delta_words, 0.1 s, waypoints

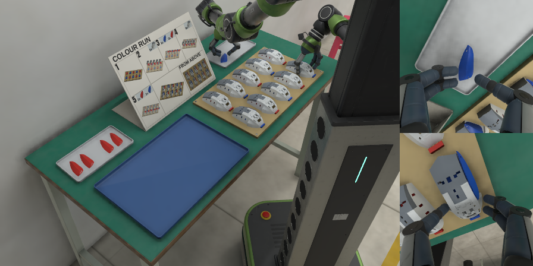R 455 1018 1422, 1 100 3, 87 -2 49, 62, tips 0 -41 146, 12 39 146, -12 38 146. L 109 1029 1533, 4 100 -1, 99 -4 -11, 26, tips 0 22 129, 12 -21 131, -12 -21 130. Base. Camera 1050, 0 70 71, 100 0 0

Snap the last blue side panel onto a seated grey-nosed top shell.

R left 4 up 30 near 4 tipaway 1 open 6t500497500i500503500m500503500 L left 1 down 23 cw 2 close 1t500500500i500500500m500500500 B500500500
